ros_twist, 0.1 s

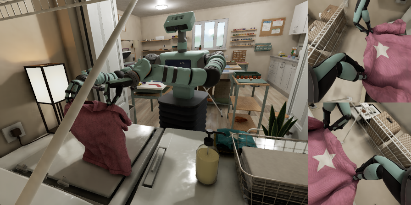R 758 -119 293, 70 24 -67, 49 52 70, 0, tips 14 35 106, 18 44 106, 3 40 106. L 702 43 291, 66 23 -72, -71 50 -50, 0, tips 13 -31 106, 19 -42 105, 3 -38 105. Base. Camera 1015 464 470, -76 -55 -35, -57 82 -6

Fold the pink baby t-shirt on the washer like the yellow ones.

right_twist: {linear: {x: -0.055, y: -0.017, z: -0.054}, angular: {x: 0.01, y: 0.08, z: 0.00}}
right_gripper: {position: 0.000}
right_thumb: {thumb_x: 0.000, thumb_y: 0.000, thumb_z: 0.000}
right_index: {index_x: 0.000, index_y: 0.000, index_z: 0.000}
right_middle: {middle_x: 0.000, middle_y: 0.000, middle_z: 0.000}
left_twist: {linear: {x: -0.055, y: -0.018, z: -0.059}, angular: {x: 0.00, y: 0.00, z: 0.00}}
left_gripper: {position: 0.000}
left_thumb: {thumb_x: 0.000, thumb_y: 0.000, thumb_z: 0.000}
left_index: {index_x: 0.000, index_y: 0.000, index_z: 0.000}
left_middle: {middle_x: 0.000, middle_y: 0.000, middle_z: 0.000}
cmd_vel: {linear: {x: 0.000, y: 0.000}, angular: {z: 0.00}}
